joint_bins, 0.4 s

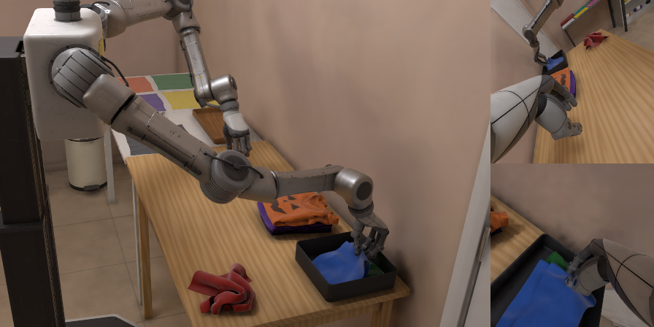R joints 48 27 -38 48 44 -58 13, 787 -311 848, -22 -3 -97, 97 12 -22, 0, tips 18 45 133, 25 60 134, 7 61 135, -11 57 132. L joints 83 62 -129 111 30 2 39, 538 200 923, 0 0 -100, -26 97 0, 35, tips 14 -25 134, 25 -77 135, 6 -76 135, -12 -77 131. Torso joints 850. Base. Camera 141 -1490 1747, 23 87 -44, 97 -23 4

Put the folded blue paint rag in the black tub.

102 134 134 161 98 161 148 0 128 128 128 128 128 128 128 128 128 128 128 128 128 128 128 128 128 128 128 86 128 128 128 128 128 128 128 128 128 128 128 128 128 128 128 128
